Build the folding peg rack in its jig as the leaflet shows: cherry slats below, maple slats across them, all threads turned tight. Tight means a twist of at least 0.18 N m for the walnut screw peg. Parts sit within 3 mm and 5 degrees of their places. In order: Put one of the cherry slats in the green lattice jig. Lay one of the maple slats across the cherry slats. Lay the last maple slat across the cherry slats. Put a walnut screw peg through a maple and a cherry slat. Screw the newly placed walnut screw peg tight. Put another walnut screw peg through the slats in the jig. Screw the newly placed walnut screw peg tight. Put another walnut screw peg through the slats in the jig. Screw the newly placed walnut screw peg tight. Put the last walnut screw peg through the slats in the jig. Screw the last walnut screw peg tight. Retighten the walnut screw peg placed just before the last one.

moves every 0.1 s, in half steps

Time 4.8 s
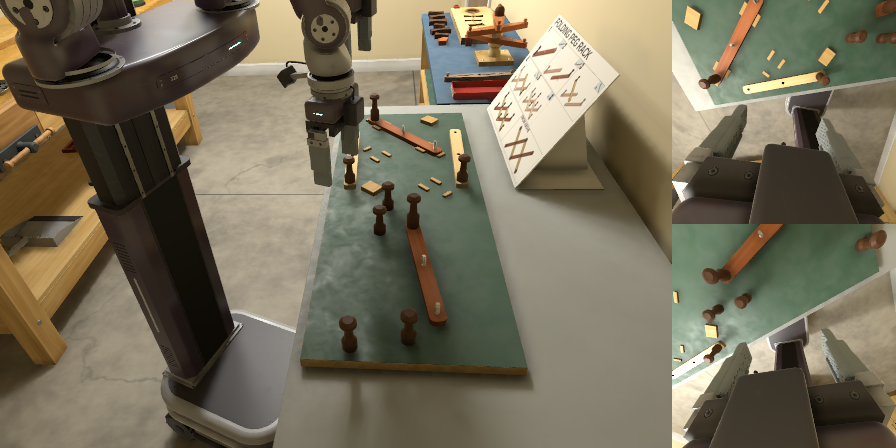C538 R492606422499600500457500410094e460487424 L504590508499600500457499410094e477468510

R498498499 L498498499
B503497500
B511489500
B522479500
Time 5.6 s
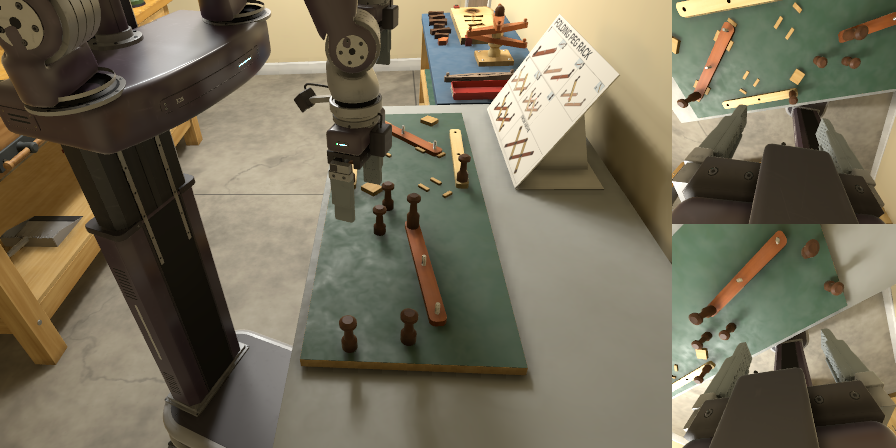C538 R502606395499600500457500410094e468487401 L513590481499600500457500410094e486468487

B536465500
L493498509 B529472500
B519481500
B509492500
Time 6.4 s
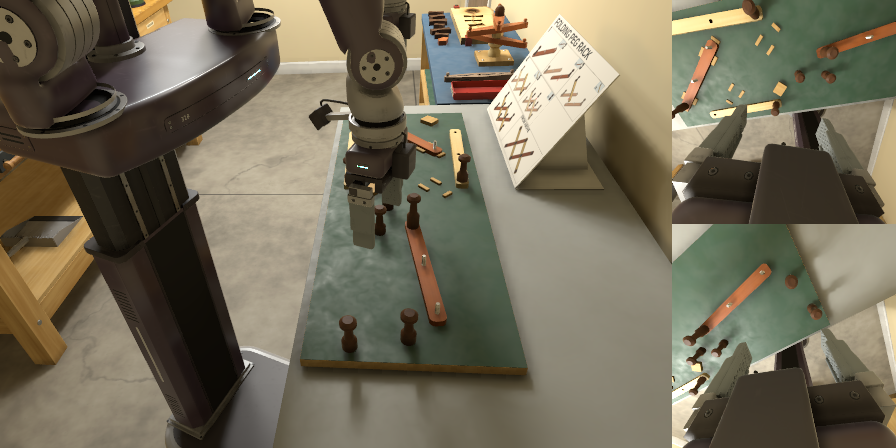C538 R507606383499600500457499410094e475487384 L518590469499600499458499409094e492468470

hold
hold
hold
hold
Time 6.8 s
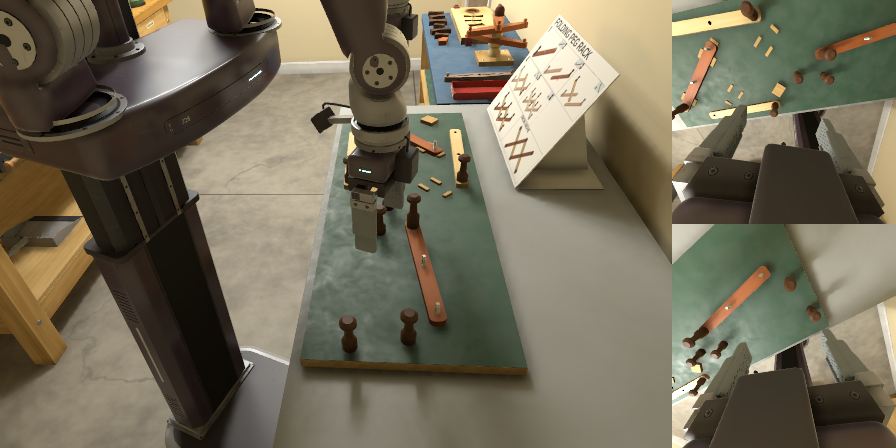C538 R508606381499600500457500410094e475487384 L519590468499600500457499410094e492468470

hold
R486498490500506500500 L500506485500506500460
R470500473500514500500 L505518466500514500460
R445500451500524500500 L509532438500528500460
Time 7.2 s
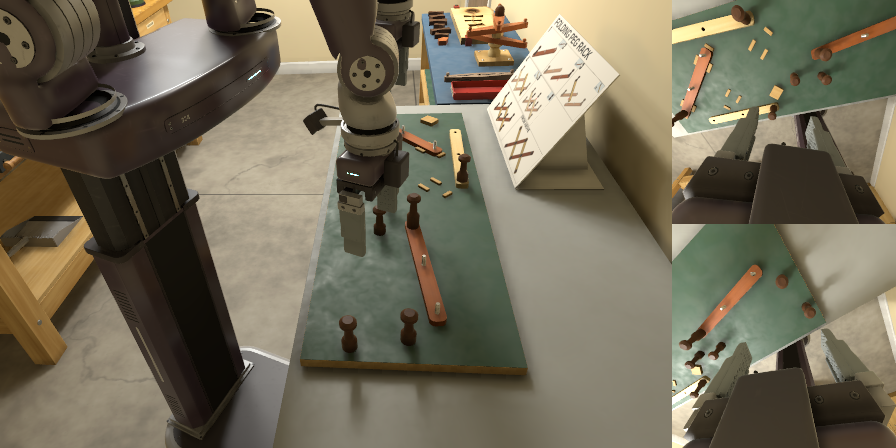C538 R503606378499600500451499413094e474486382 L520593463499600500451499413054e494469468

R425498435500534500500 L514544414501538498482
R411500425500540500500 L515552400501544498500
R404500419500544500500 L515556396498548499500
R404498419500544500500 L515558394498548499500
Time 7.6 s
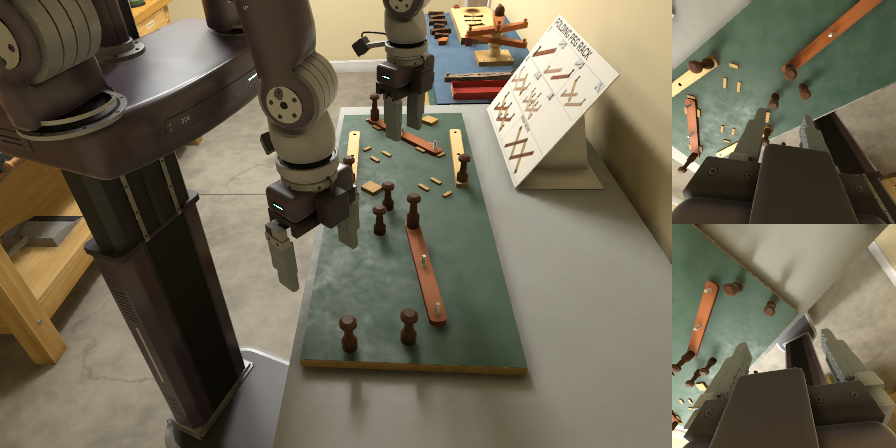C538 R484606362500600501426501432094e467482370 L523605442499600501424500434046e503480453

R404498421498544501500 L517558395498548499500
R404500421498544501500 L517558395496550499500
R404500421499544502500 L517562397496550499500
R402498419499544502500 L516572407496548499500
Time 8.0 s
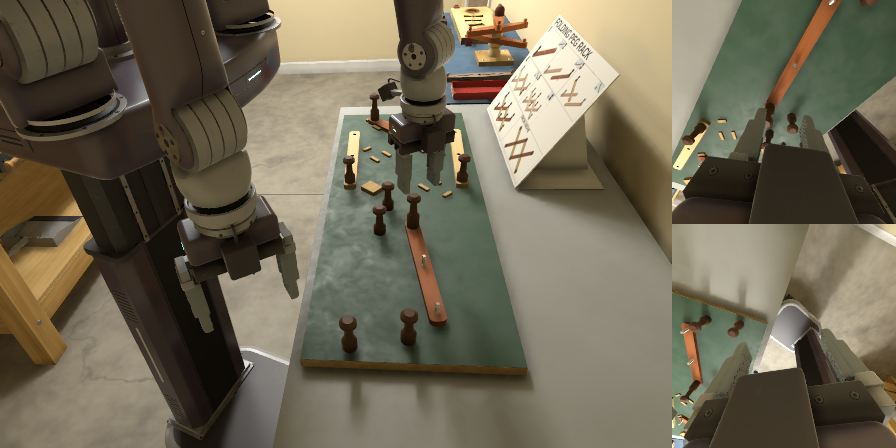C538 R464606344500600501408500460094e455480355 L527620419499600502406499466046e507494436

R402498419499544502500 L514584421496548499500
R407500424498542501500 L509594444496542499500
R415500433498538501500 L505596468497532497500
R435498451499530502500 L504574487497518497500
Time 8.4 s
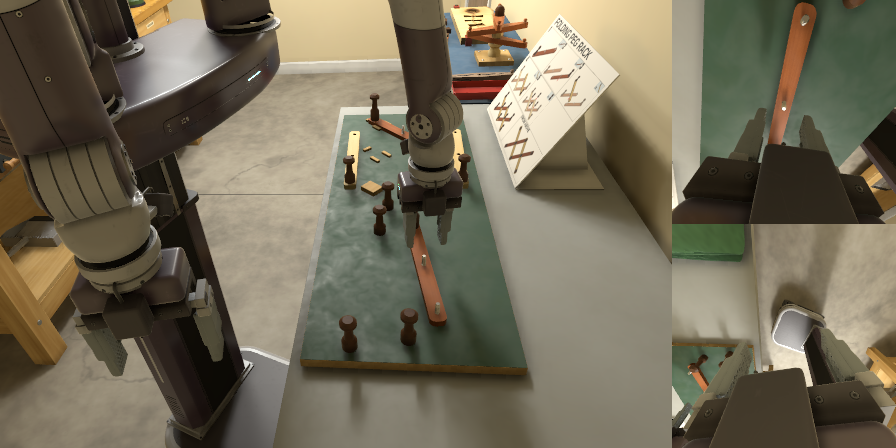C538 R446607329500600501401500489094e440480342 L529640408499600501400499494046e511515425

R459496470499518502500 L501546498
R479496488498508501500 L501522504
L501506504
hold
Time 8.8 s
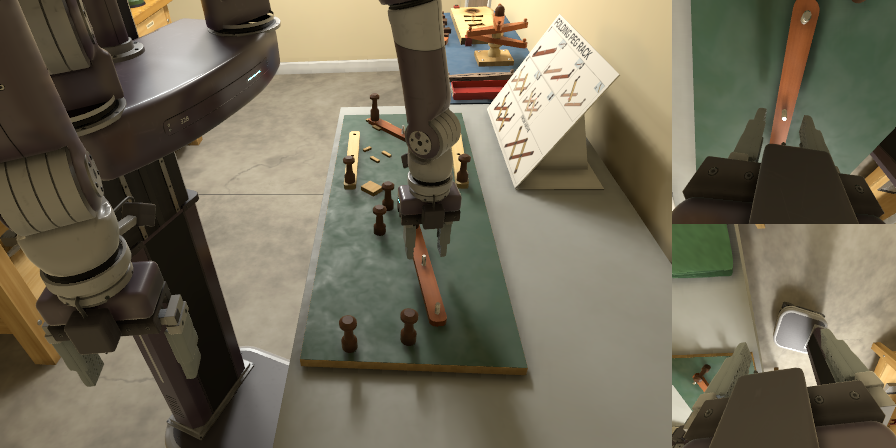C538 R442606326500600501400500495094e436480339 L529645408500600500400500494046e512521424

L499498502500500500500
hold
hold
hold
hold
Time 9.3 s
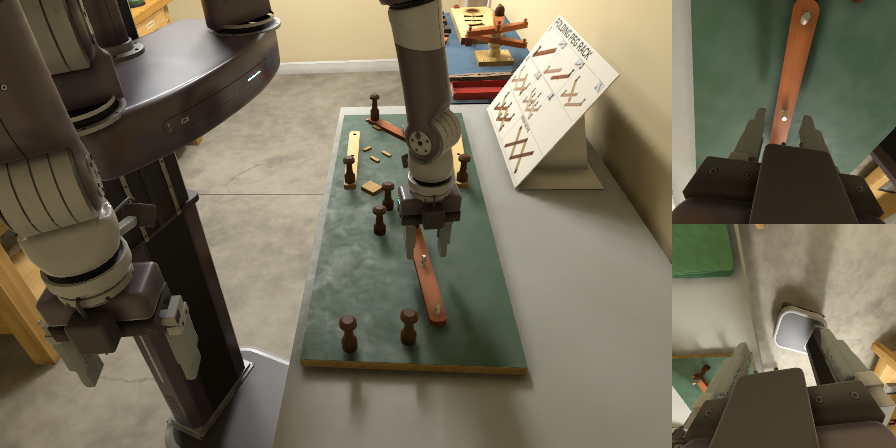C538 R442606326500600501400500495094e436480339 L529645408500600500400500495046e512521424

R499496504 L499496504
hold
hold
hold
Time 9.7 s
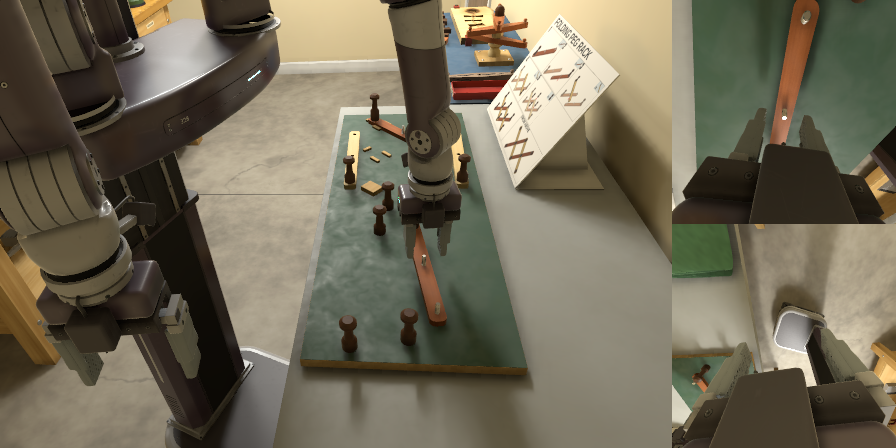C538 R442606326500600501400500495094e436480340 L529644408500600500400500495046e512521424

L497508503
L496520505
R499498504 L496534505
L498542506
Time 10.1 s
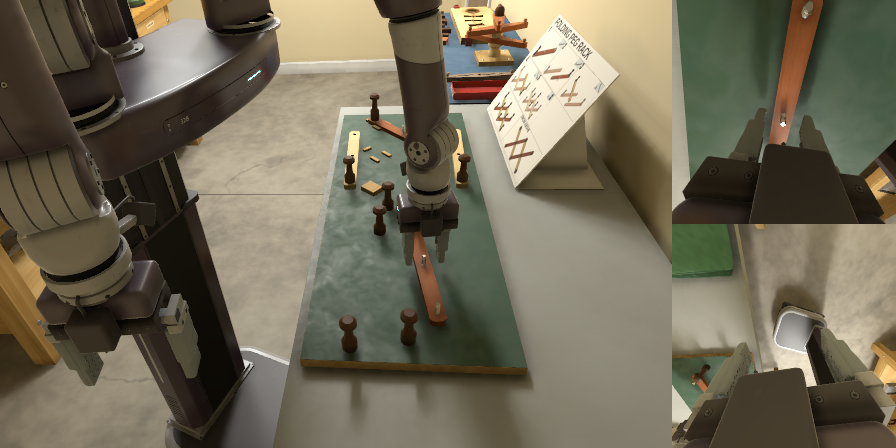C538 R442606326500600501400500495094e436480340 L528650409499600501400499495046e512525424

L499536504
L499524502
hold
hold
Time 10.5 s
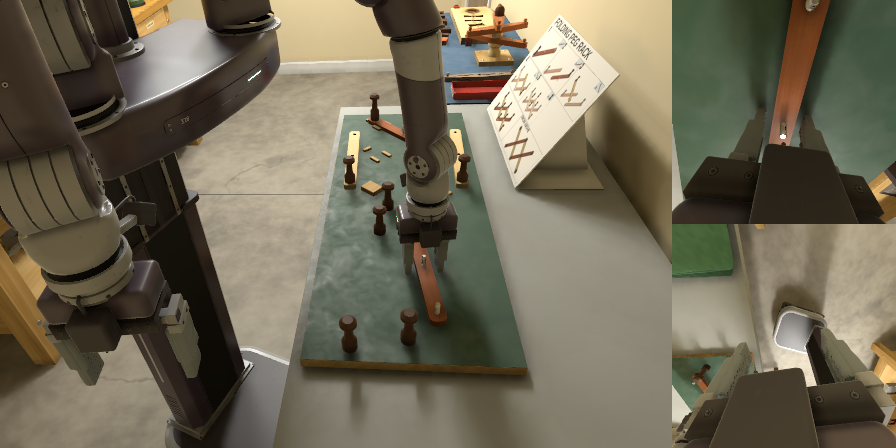C538 R442606326500600501400500495094e436480340 L529655409499600500400499495046e512531424

L499498502
hold
L499498502500500500460
L499498502500500500460
L499498502500500500465
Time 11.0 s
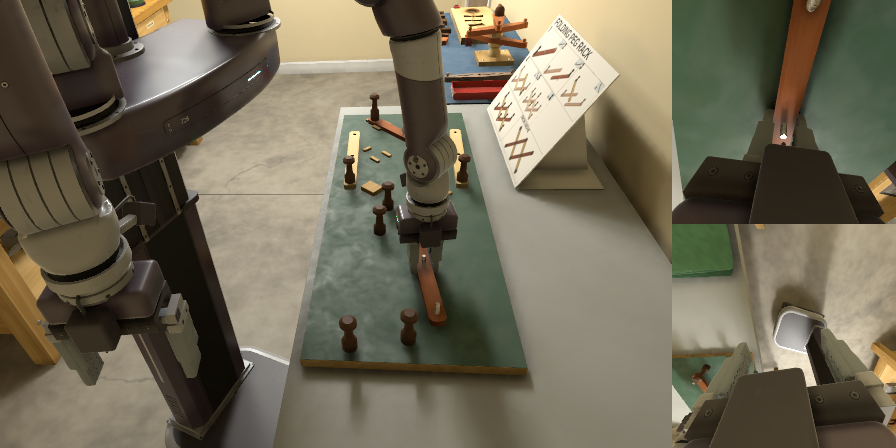C538 R442606326500600501400500495094e436480340 L529655409499600501400499494027e512531424

hold
L499496502
L499480504
L499460504500498500500
L497434503500484500500
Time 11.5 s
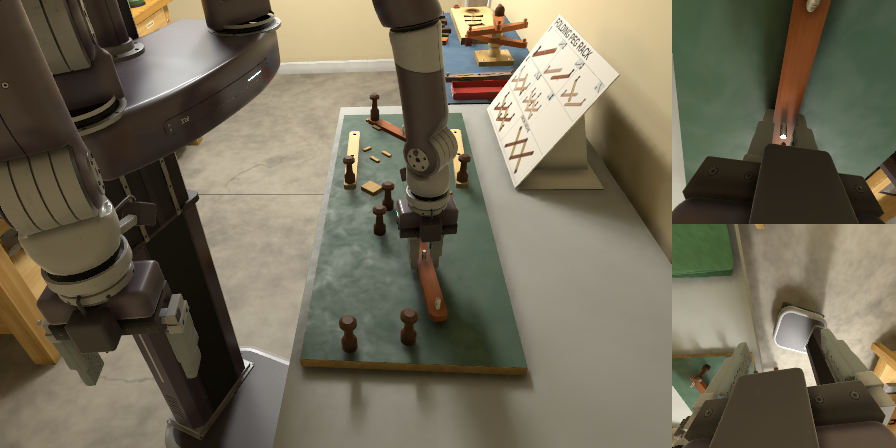C538 R442606326500600501400500495094e436480340 L529651409500600500400500494027e512526424

L498414508500464500500
L497414518500444500500
L498428531501430502500
L500444546501426502500
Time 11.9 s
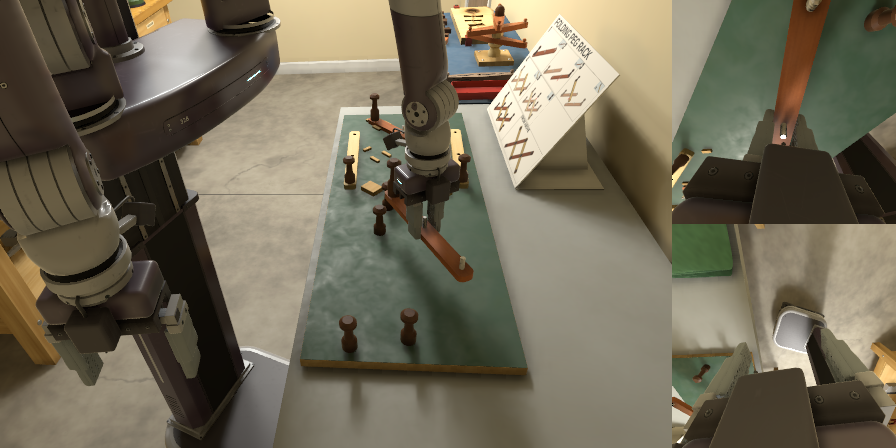C538 R442606326500600501400500495094e436480340 L528633412500600500410500456027e510510428

L500458560499424502500
L499474570500422500500
L500486575502422501500
L499494577502424501500
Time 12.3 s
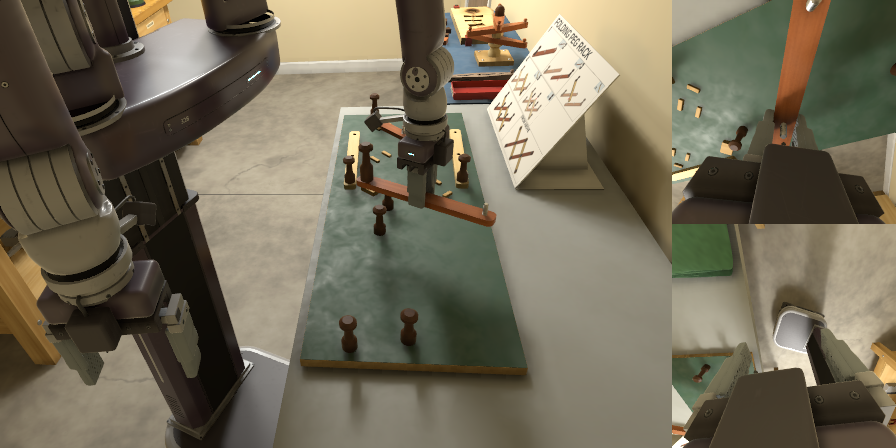C538 R442606326500600501400500495094e436480340 L529627426500600500450500414027e512502437

L499498577500424500500
L499500577500424500500
L499498577500424500500
L500498575500424500500
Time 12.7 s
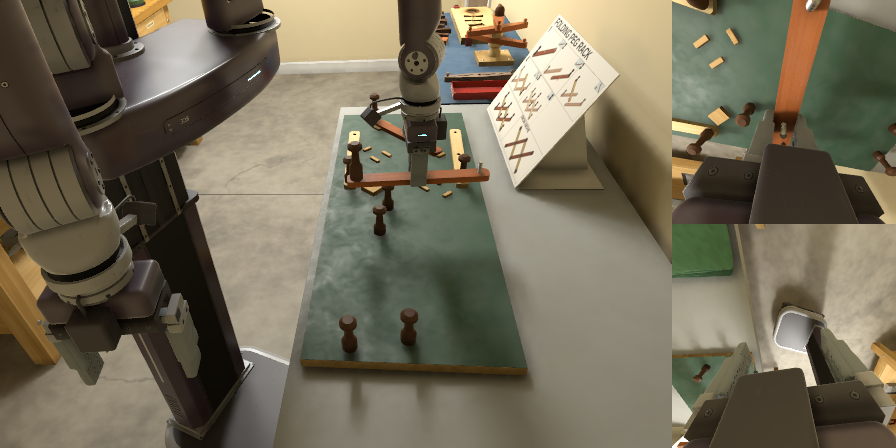C538 R442606326500600501400500495094e436480340 L529627441500600500499500400027e516500449

L499498577500424500500
L499500577502424501500
L499500577502424501500
Re501500498 L499500577500424500500e499502562
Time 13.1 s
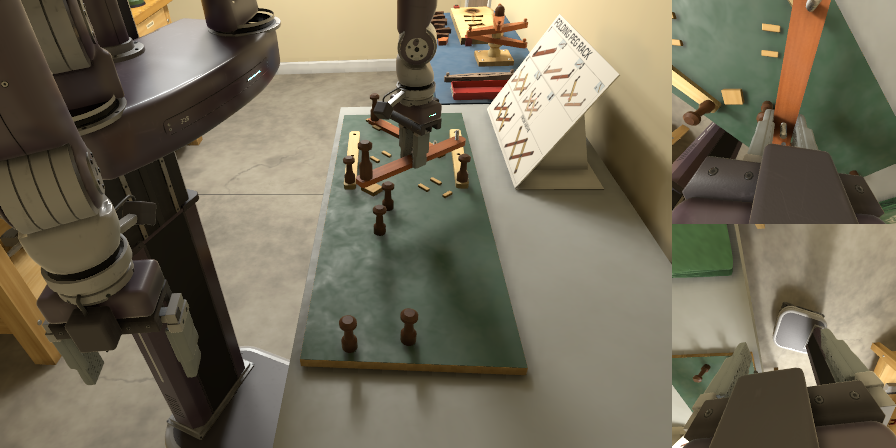C538 R442606326500600501400500495094e436480340 L530627459500600500560500420027e519500462

Re501500496 L497498576500424500500e488502563
L497498576500422500500e493500562
Re501500498 L499500579500422500500e497502562
Re501500496 L499504577501424498500e495506561
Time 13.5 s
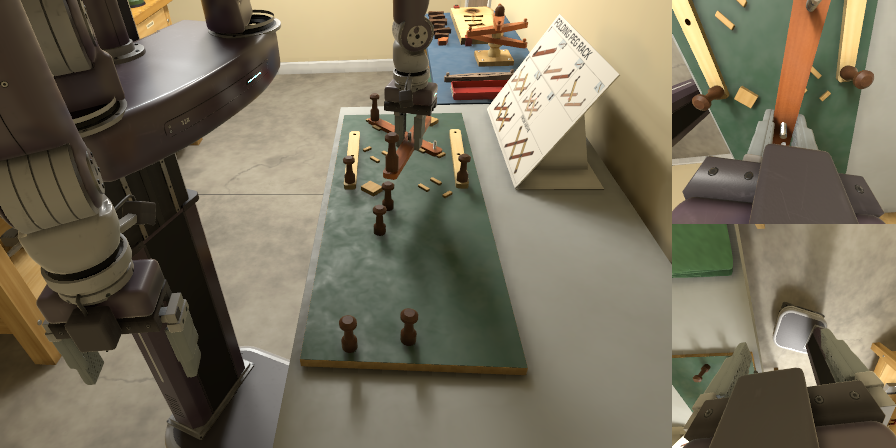C538 R442606326500600501400500495094e436480339 L530627475500600499595500467027e517500476

L498510574501424496500e498508558
Re503500497 L497522570502424494500e499522554
Re501500496 L497538563502424492500e495538546
Re501500496 L497554547503424490500e509552534
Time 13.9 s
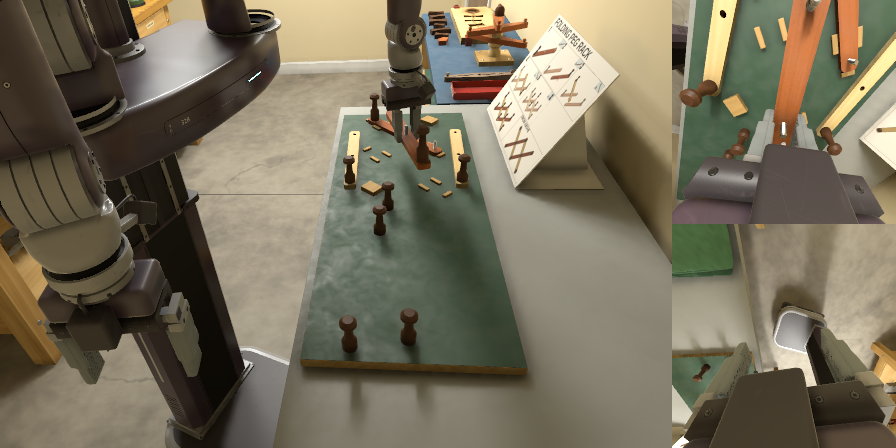C538 R442606326500600501400500495094e436480338 L530632490503600500597497525027e515505488

Re501500496 L497566532505430491500e524564519
L497572518507452491500
L498572506507474491500
L498550499507490491500
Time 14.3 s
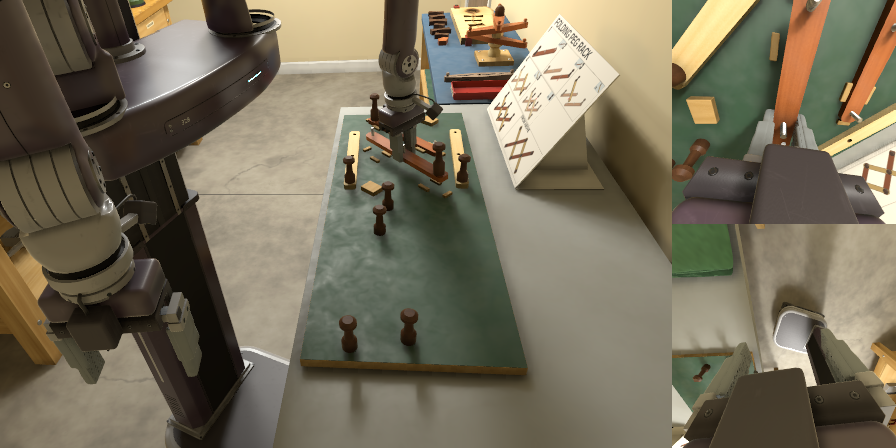C538 R442606326500600501400500495094e437480338 L530647495508599507580490559027e519520490

L496526499
L498510499
hold
hold
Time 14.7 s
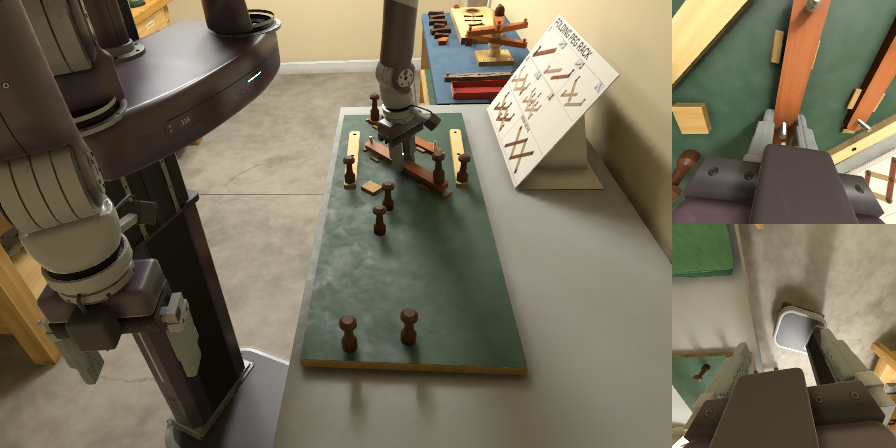C538 R442606326500600501400500495094e437480338 L529651495510599508579487560027e520524489

hold
hold
L498498499501500498500
hold
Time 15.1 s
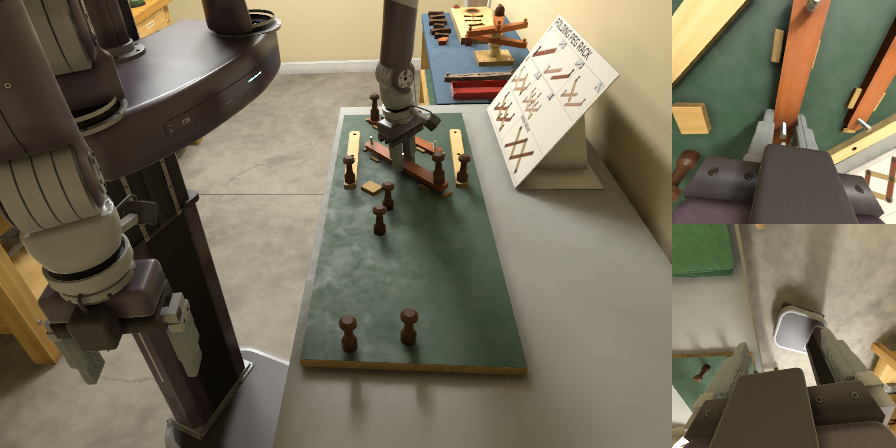C538 R442606326500600501400500495094e437480338 L530651494510599509579486560027e520524489

hold
hold
L499498502
L500500500
L501500498499500502500
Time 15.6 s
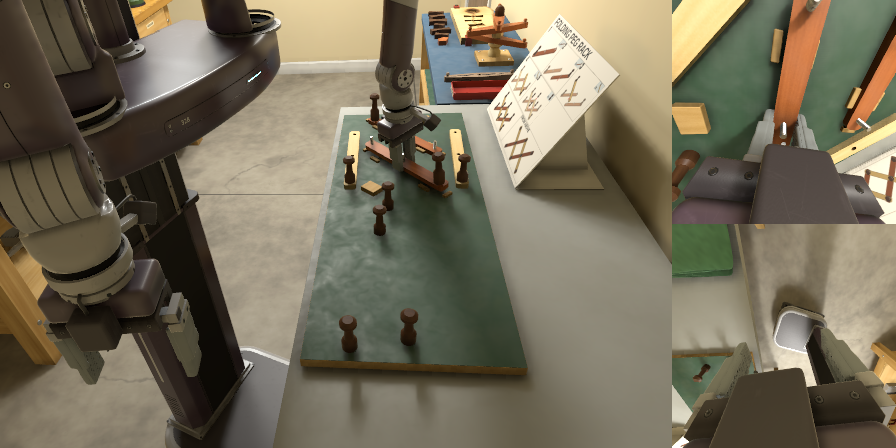C538 R442606326500600501400500495094e437480338 L530651495510599509579486560027e520524489

L501502498
L498504499
L498504499
L498502499
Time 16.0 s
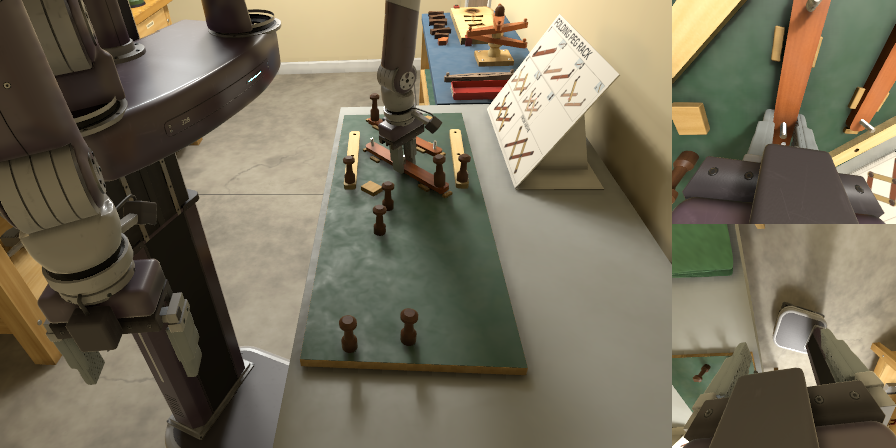C538 R442606326500600501400500495094e437480338 L530653494509599509579487560027e520525489

L499500498
hold
L496500499
L496504499498500501500
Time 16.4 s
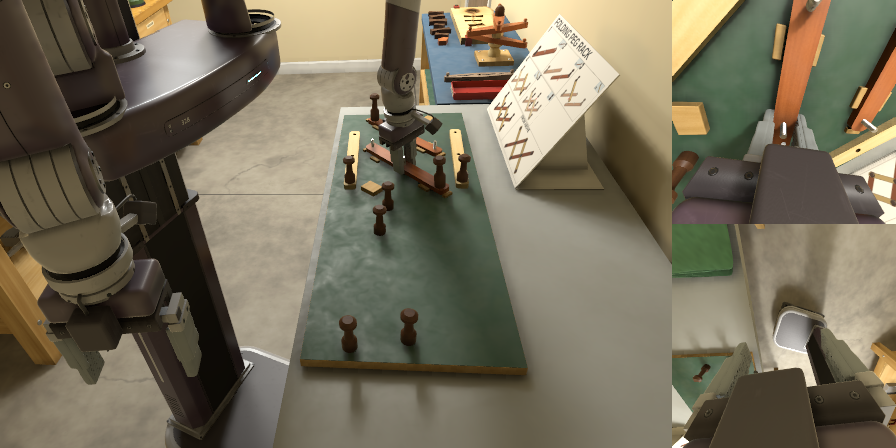C538 R442606326500600501400500495094e437480338 L530653494509599509579487560027e520526488

L498504501492500506500
L499504502487500511500
L499504502488500513500
L499502504493500510500
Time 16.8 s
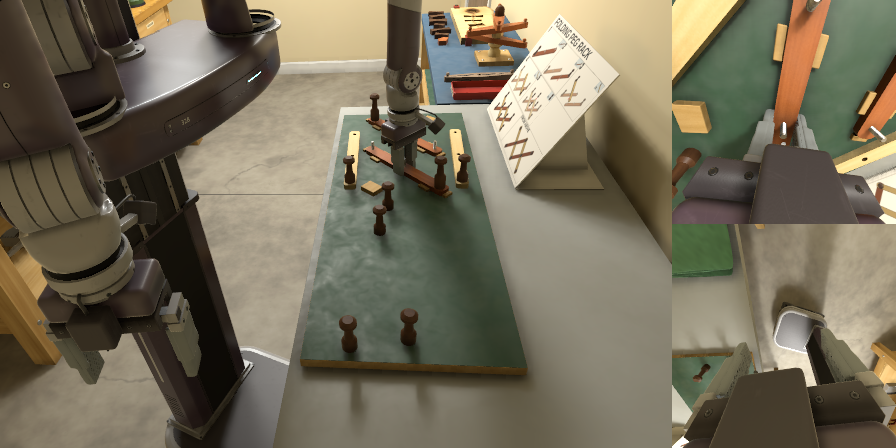C538 R442606326500600501400500495094e437480338 L530654494502600501580498560027e520527491

Re499500502 L499502502496500505500e521502508
L499500502499500502500
hold
hold
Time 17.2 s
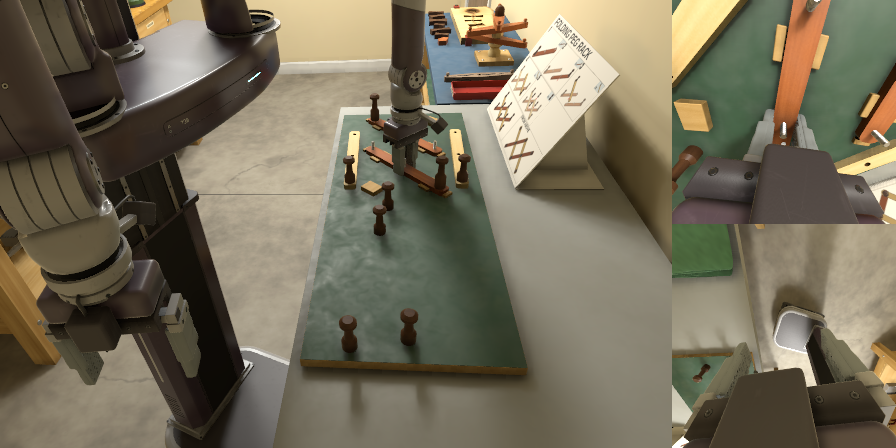C538 R442606326500600501400500495094e437480338 L530655494499600499580501560027e521528492

L499498502500500500500
hold
hold
hold
L499500502501500498519
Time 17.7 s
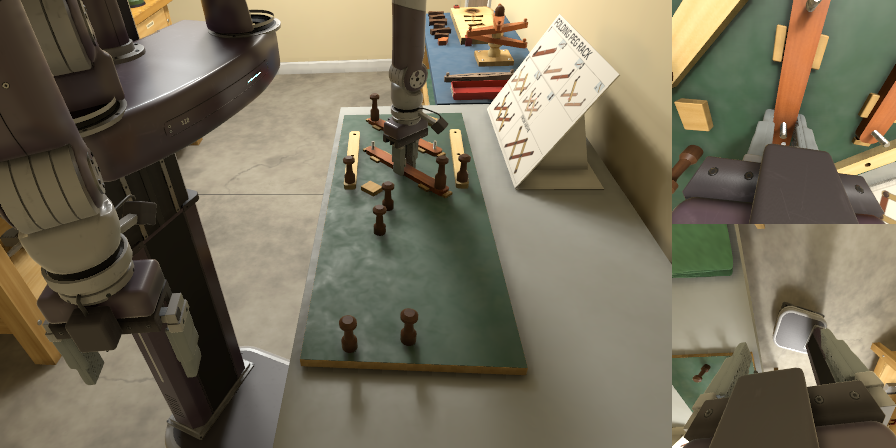C538 R442606326500600501400500495094e437480338 L530655494498600499580502560027e521528492

hold
L498502499502500499500
hold
L498492499
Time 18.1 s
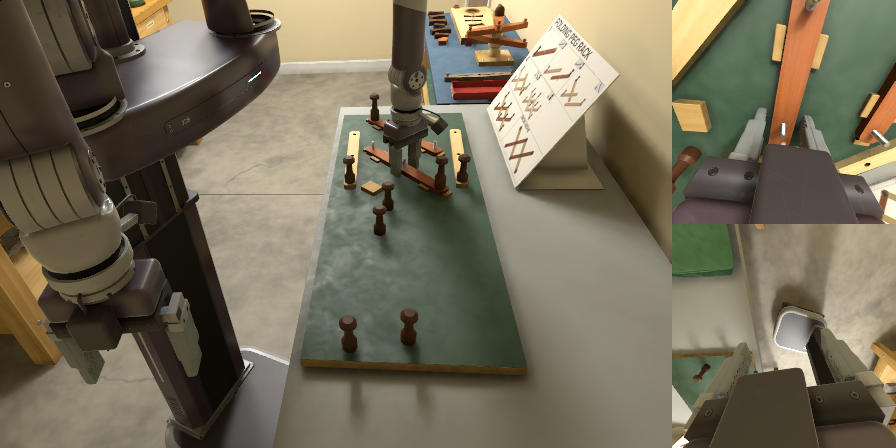C538 R442606326500600501400500495094e437480338 L530655494499600500580501561046e522528492

L498476501
L498454501500510500500
L495434503500536500500
Re499500502 L492428508500564500500e502428509
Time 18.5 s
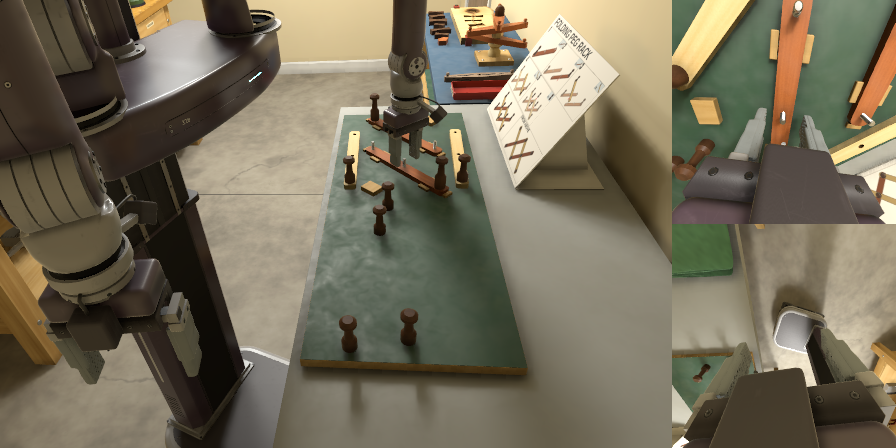C538 R442606326500600501400500495094e437480338 L530646494499600500586500550046e522518493

Re499500504 L486434515500588500500e501436517
L479448521499602502500
L475460530499608502500
L471468537500608500500
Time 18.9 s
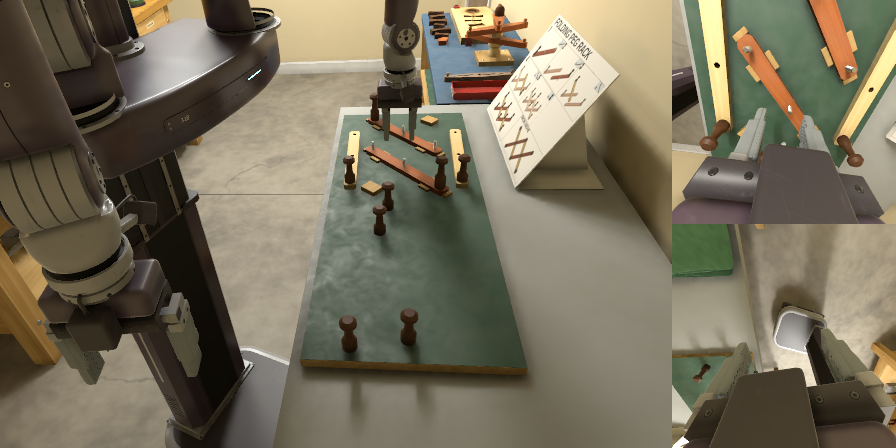C538 R442606326500600501400500495094e436480339 L526634499500600500598500479046e519506497

L466476540502606501500
L465484544502606501500
L464492546502606501500e469494537
L462496547501606502500e468498539
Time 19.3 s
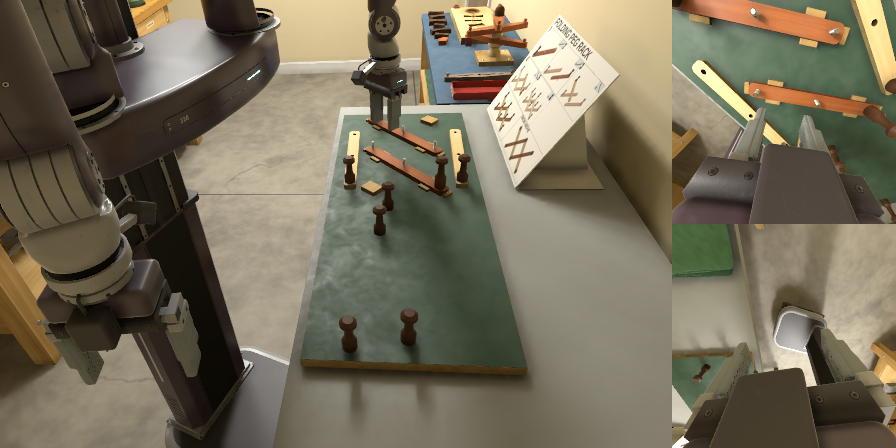C538 R442606326500600501400500495094e436480339 L519630508500600500552499415046e511503505

Re501500496 L462498547502606501500e467500536
L462498547502606501500e467502536
L464500548502606501500e469502537
L462502546502606501500e469504535
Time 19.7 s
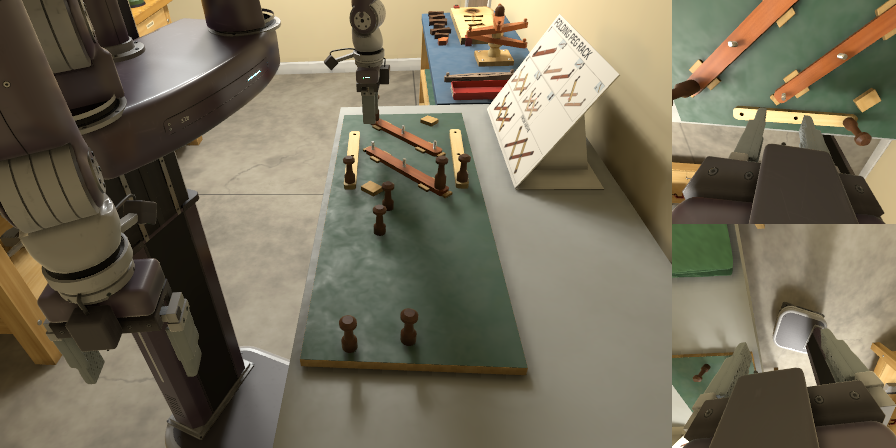C538 R442606326500600501400500495094e436480338 L511630518500600499473499404046e504503513

L462506546502606501500e469510535
L465514544502606501500e473516536
Re499500504 L470526539502606501500e512524574
L474540532502602501500e519536572
